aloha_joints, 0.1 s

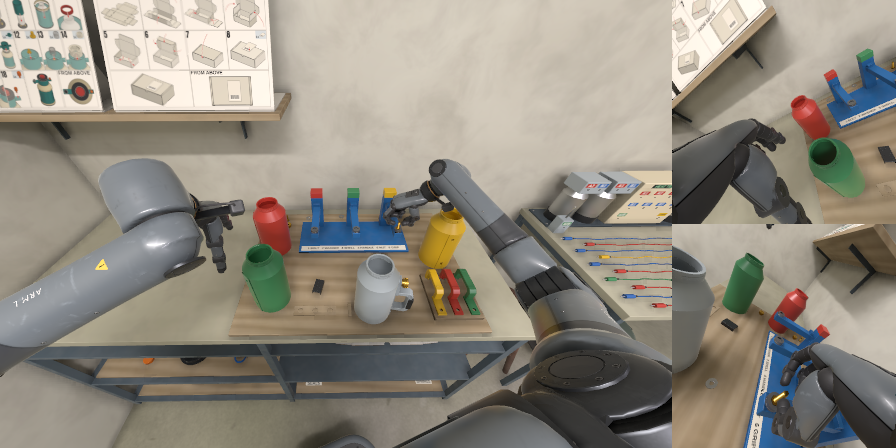R joints 25 54 -6 80 86 -78 -51, 603 -399 174, 2 5 -100, 58 82 5, 7, tips 17 30 108, 25 63 109, 6 43 72, -13 41 64. L joints 52 55 -43 134 46 -99 73, 514 96 333, 0 0 -100, -100 0 0, 96, tips 17 13 122, 29 -106 123, 6 -107 125, -18 -107 121. Torso joints 742. Base. Head -18 42. Camera 130 -26 683, 71 -23 -67, -31 -95 0
[0.900, 0.961, -0.750, 2.340, 0.809, -1.732, 1.277, 1.00, 0.017, 0.013, 0.122, 0.029, -0.106, 0.123, 0.006, -0.107, 0.125, -0.018, -0.107, 0.121, 0.444, 0.949, -0.106, 1.400, 1.507, -1.369, -0.889, 0.08, 0.017, 0.030, 0.108, 0.025, 0.063, 0.109, 0.006, 0.043, 0.072, -0.013, 0.041, 0.064, 0.742, 0.000, 0.000, 0.000, -0.319, 0.732]

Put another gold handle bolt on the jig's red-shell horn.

[0.900, 0.962, -0.750, 2.341, 0.809, -1.732, 1.277, 1.00, 0.017, 0.013, 0.122, 0.029, -0.106, 0.123, 0.006, -0.107, 0.125, -0.018, -0.107, 0.121, 0.447, 0.954, -0.102, 1.406, 1.509, -1.376, -0.882, 0.08, 0.018, 0.029, 0.108, 0.026, 0.064, 0.109, 0.006, 0.044, 0.074, -0.013, 0.040, 0.066, 0.742, 0.000, 0.000, 0.000, -0.319, 0.732]
